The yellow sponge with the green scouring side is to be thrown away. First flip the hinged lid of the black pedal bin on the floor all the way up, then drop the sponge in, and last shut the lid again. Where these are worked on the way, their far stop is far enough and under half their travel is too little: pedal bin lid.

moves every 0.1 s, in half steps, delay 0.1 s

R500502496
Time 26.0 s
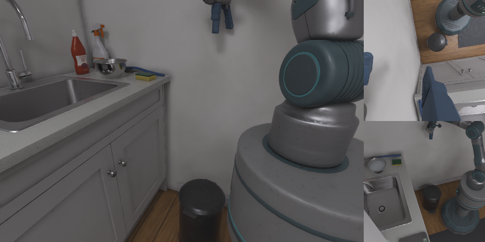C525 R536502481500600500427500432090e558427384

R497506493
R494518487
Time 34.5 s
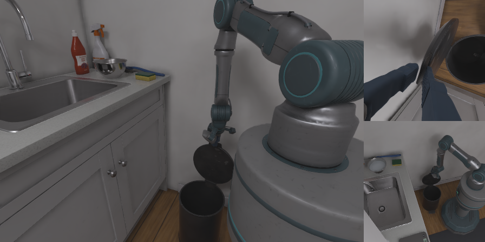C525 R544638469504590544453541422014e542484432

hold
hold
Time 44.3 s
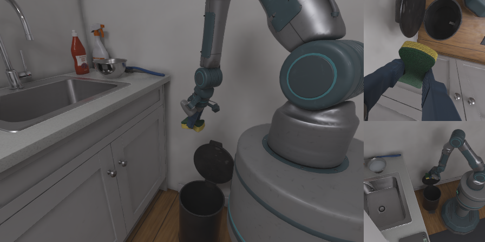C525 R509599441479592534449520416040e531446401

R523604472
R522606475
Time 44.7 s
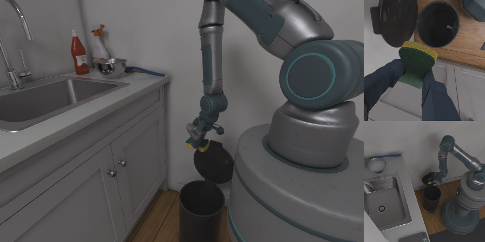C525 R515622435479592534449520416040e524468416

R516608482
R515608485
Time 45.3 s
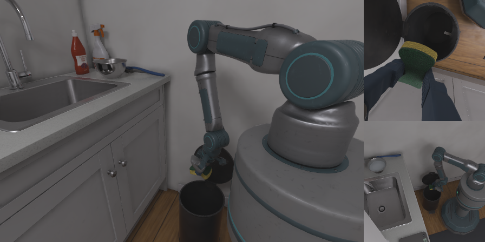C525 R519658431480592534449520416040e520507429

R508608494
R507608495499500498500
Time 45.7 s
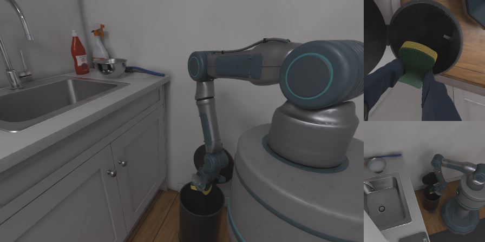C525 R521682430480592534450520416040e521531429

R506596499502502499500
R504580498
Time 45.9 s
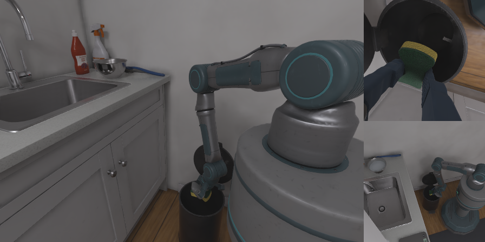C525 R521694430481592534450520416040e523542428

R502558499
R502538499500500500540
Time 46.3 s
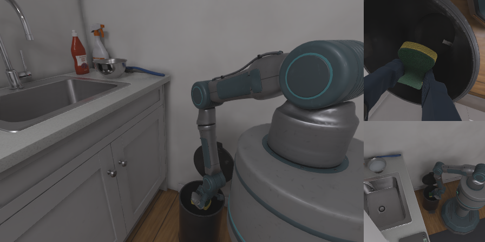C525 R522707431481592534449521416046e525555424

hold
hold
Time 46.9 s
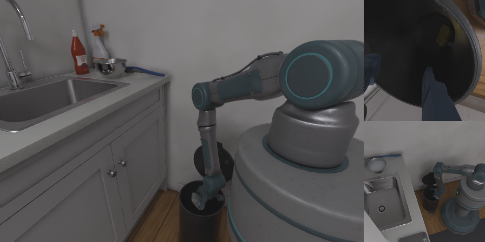C525 R522708431481592534449521416080e525555424

hold
R500500500
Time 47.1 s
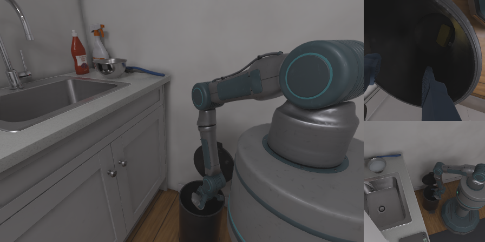C525 R522708431481592534449521416080e525555424

hold
hold
R499490498
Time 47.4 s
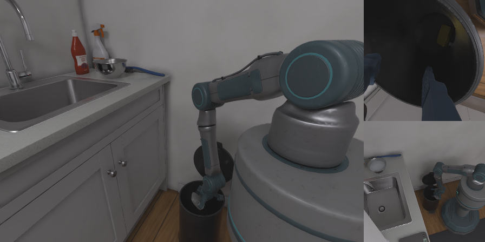C525 R522708431481592534449521416080e525555424

R499474498
R499454498502500499500
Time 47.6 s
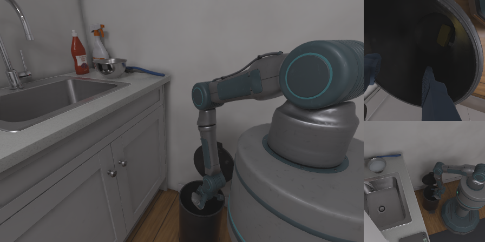C525 R522707431481592534449521416080e525554424

R502438499504500498497
R503420501503500497500
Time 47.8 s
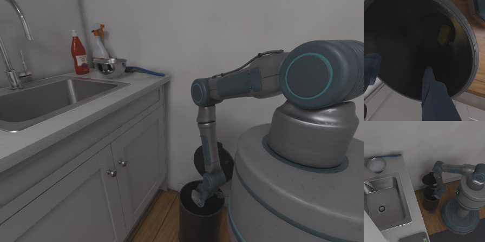C525 R522702431481592535449521417080e524550426

R502406505503500497486
R503400507503500497500
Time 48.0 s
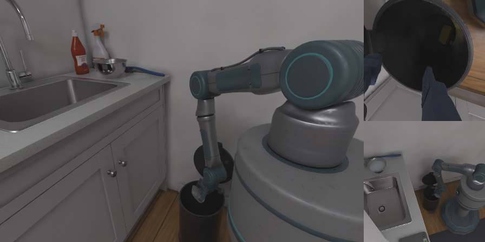C525 R522694431482592536449523417077e522543427

R506400508503500497488
R508400512504500494500
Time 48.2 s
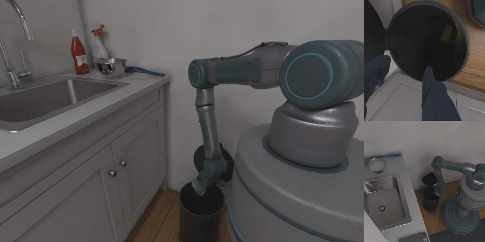C525 R523683432484592537450524417066e521532429

R509400516504500494490
R511400519504502494500
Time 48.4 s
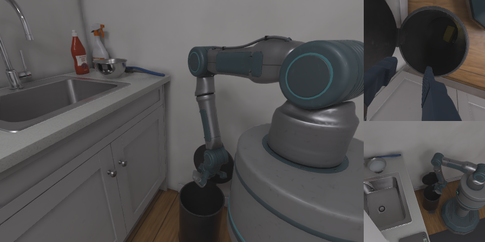C525 R524672434485591538450526417054e521521430

R515402524506502493497
R519404529505502491500
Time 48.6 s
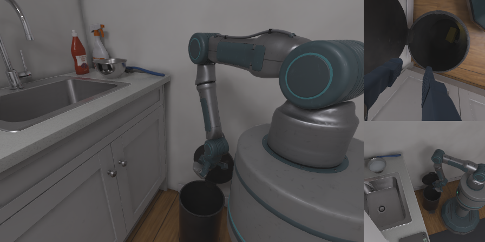C525 R525661436487591539450528418045e521510430

R523406536505502491500
R528412542505502491500
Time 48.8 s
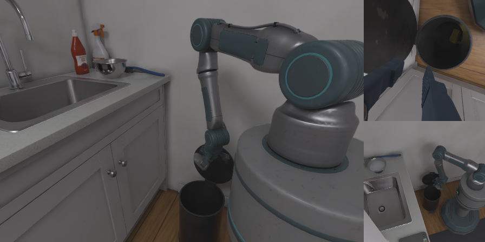C525 R527650439490591541451531419042e523499429

R532420552504502489500
R538434562502502490500
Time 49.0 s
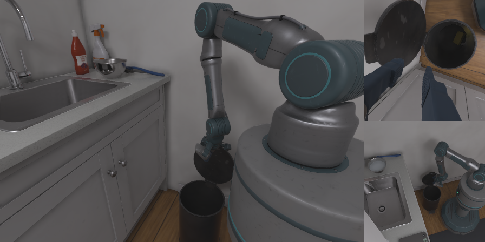C525 R530641444493590543451534420042e527488428

R541448567502504490500
R543468566502504490500
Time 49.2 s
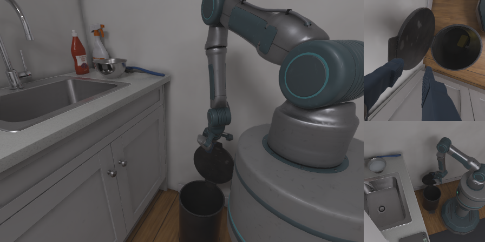C525 R534633451497590543452537420042e533480427

R535484559502502490500
R528494542
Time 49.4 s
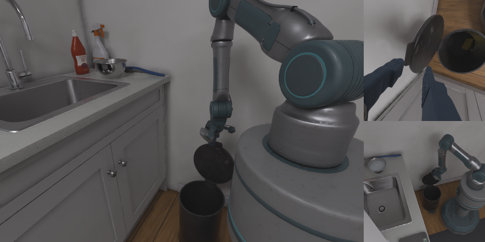C525 R538629458500590544452539421042e538475427

R518498527501502497500
R509502511
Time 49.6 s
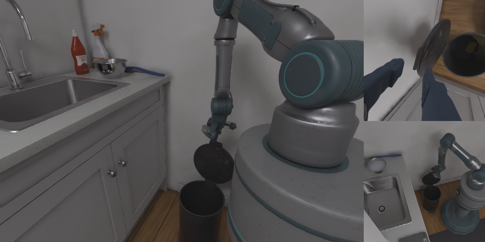C525 R541628463502590544453540421042e541475428

hold
hold
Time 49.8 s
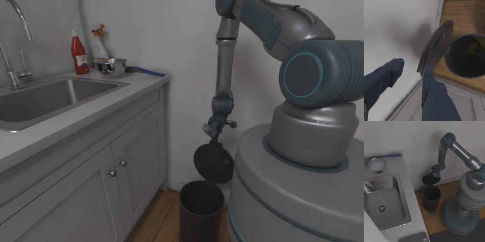C525 R543628465503590544452540422042e542475428

hold
hold
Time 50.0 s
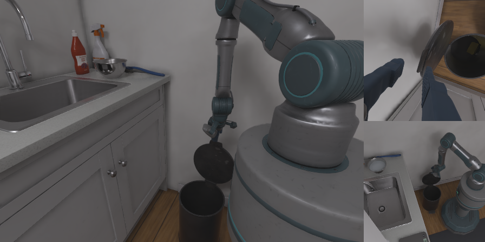C525 R542628465503590544452540422042e542475428

hold
R500514500
R501528502
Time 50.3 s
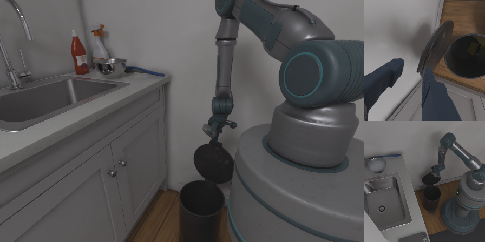C525 R542628465503590544452540422042e542475428

R502546504501500497500
R503558503
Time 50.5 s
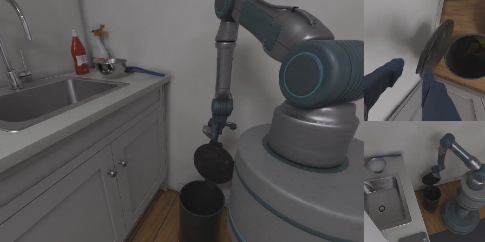C525 R542631466503590544452540422042e542478429

R498556496
R494542487503500501500
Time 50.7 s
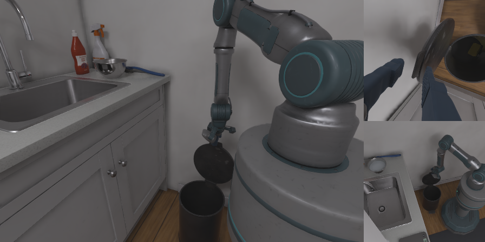C525 R543638467504590544453541422042e541484432

R483524466504498500500
R469512444504498500500
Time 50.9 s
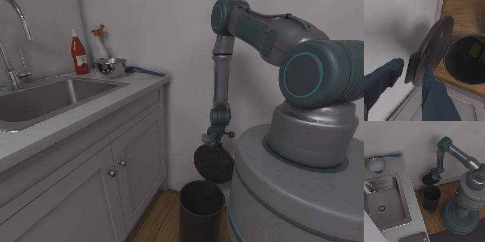C525 R542642466504589545453541422042e540489433

R456512425506498499500
R448520413507500497503
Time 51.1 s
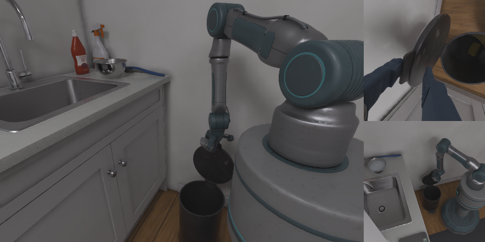C525 R539644460504589546453542422043e535491432

R449532409504502494500
R449540411503502492518
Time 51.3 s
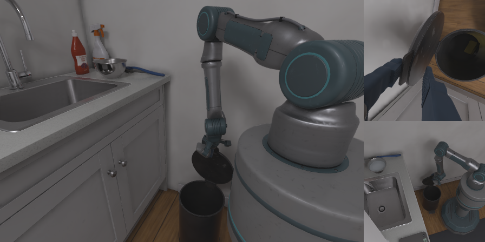C525 R534645451504587549454545423044e525495429

R451548414501502493500
R452556416499502494518
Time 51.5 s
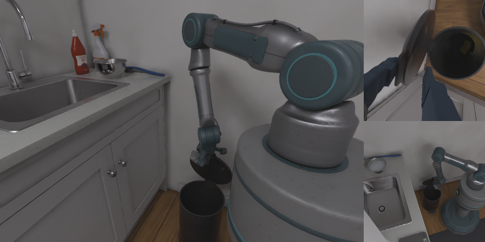C525 R528650442507587550455547424060e512500423

R455564424499504494500
R458572429499504494514
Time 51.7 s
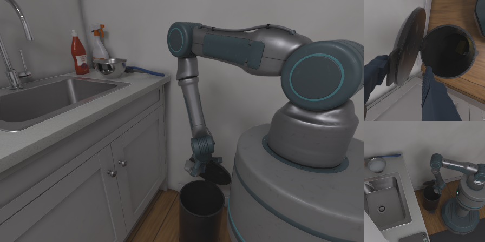C525 R523655433510586550455548425076e501508415

R462580434499504494500
R467586440499502494500
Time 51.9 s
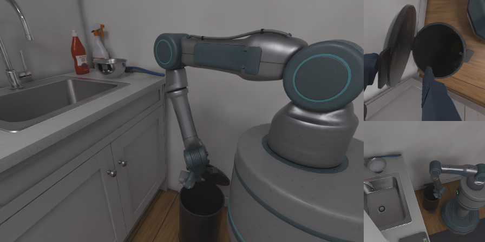C525 R518663426513586550455550426089e492516406

R470592448500502496500
R474596457501500497500
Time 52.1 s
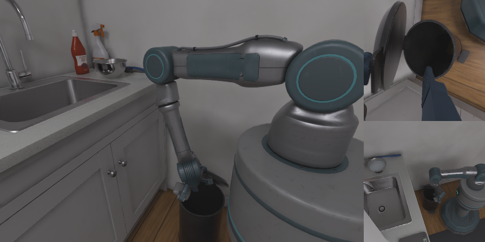C525 R514672419516585550456551426090e485525397

R480592465502498499500
R487582475503498501500
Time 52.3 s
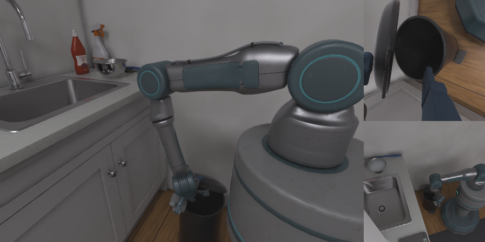C525 R511683414518585550456552427090e482536390

R492566482
R495552489
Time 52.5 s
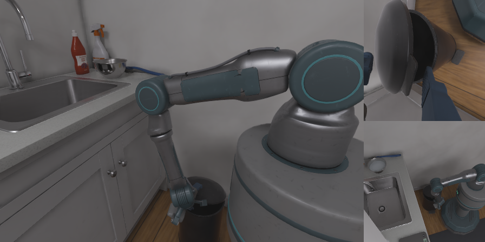C525 R510692412517584551457553427090e481545385

R495538493
R498528496500500500500
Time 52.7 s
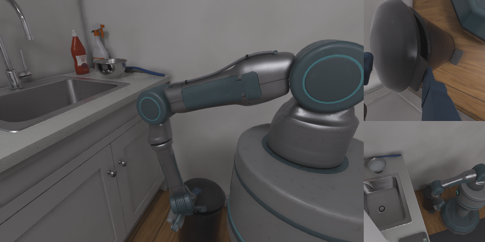C525 R509698411517584551457553427090e482551383

R499518498
R499512498
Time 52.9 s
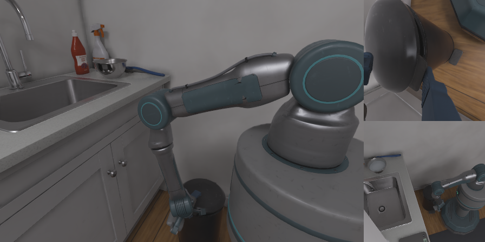C525 R509701410517584551457553427090e483554382

R499510498
R501508497
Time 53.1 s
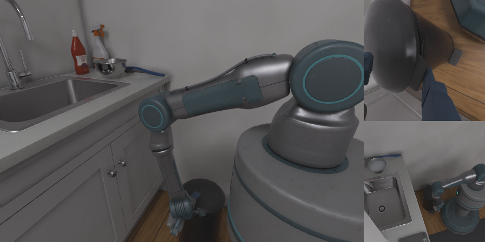C525 R509702410517584551457553427090e483555382

R501506497
R501508497502500499500
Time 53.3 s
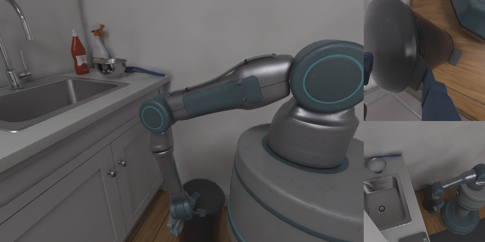C525 R509703410517584551457553427090e484556382

R499508498
R499508498
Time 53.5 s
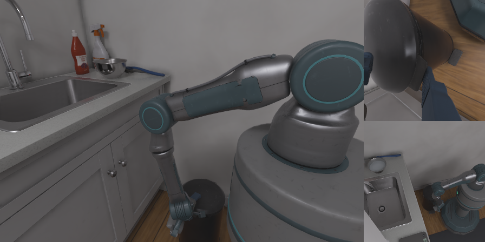C525 R509704410517584552457554428090e484557381

R499506498
R501506497
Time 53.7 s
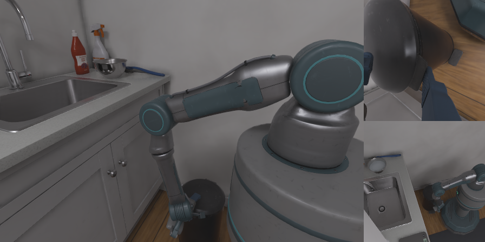C525 R509705410518584552457554428090e484557381

R496502491497500503500
R492494482495500504500
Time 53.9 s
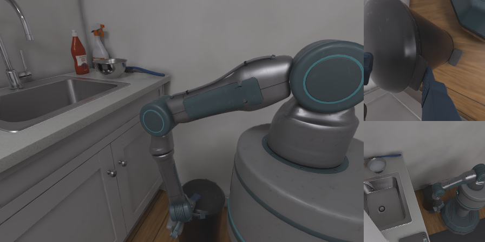C525 R509706410518584552457554428090e484558381

R489476481493500503500
R490458483491500504500
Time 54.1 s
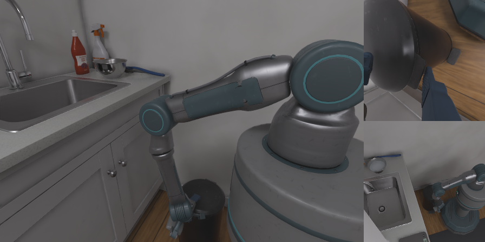C525 R508705408516585550456552427090e483557380

R494438492491502504500
R502424499494502501500
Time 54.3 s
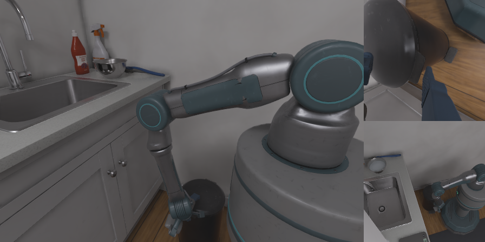C525 R507701407515587548455549425090e482551381

R505420507494500501500
R509424509492500501500
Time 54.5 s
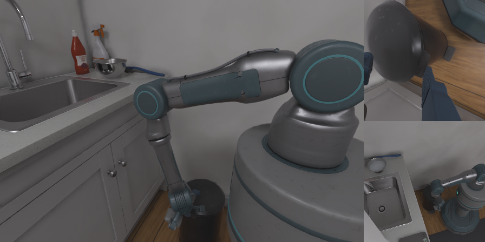C525 R507692407514588545454546424090e480543384

R509442509494502501500
R505464507496502502500
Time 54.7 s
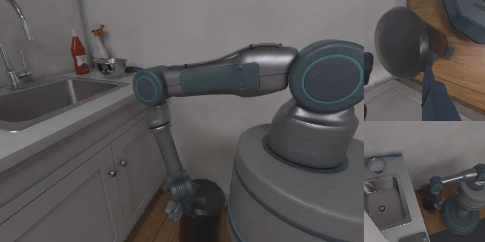C525 R507684408513590542454543422090e480534388

R503484501
hold
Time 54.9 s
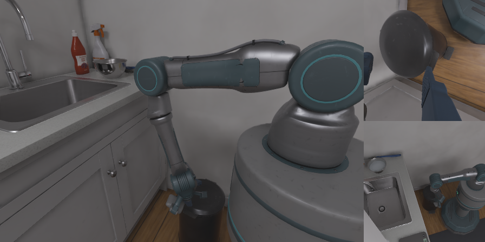C525 R508680409513590541453542422090e481529390

hold
R500500500
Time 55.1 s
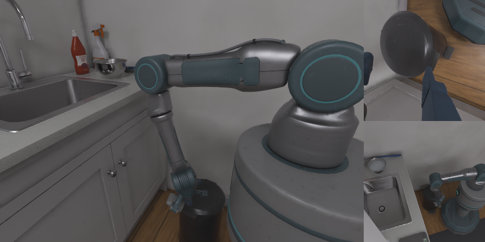C525 R508679409513591541453542422090e481528391

hold
hold
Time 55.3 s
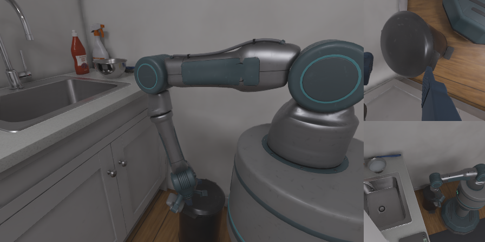C525 R508679409513590541453542422090e481528391

hold
hold
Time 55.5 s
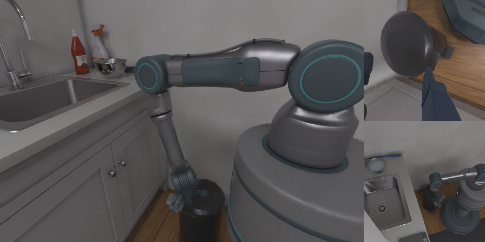C525 R508679409513590541453542422090e481528391

hold
hold
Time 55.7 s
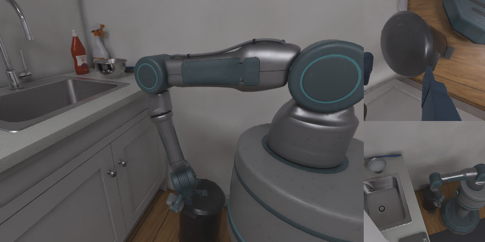C525 R508679409513590541453542422090e481528391

hold
hold
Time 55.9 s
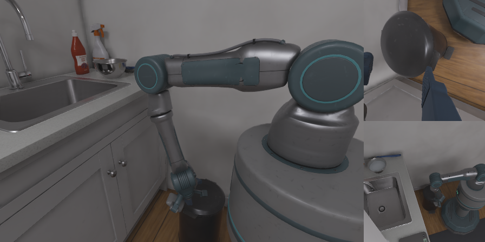C525 R508679409513590541453542422090e481528391

hold
hold
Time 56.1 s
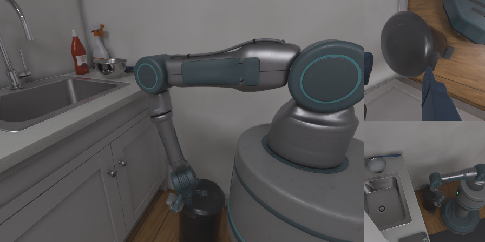C525 R508679409513590541453542422090e481528391

done
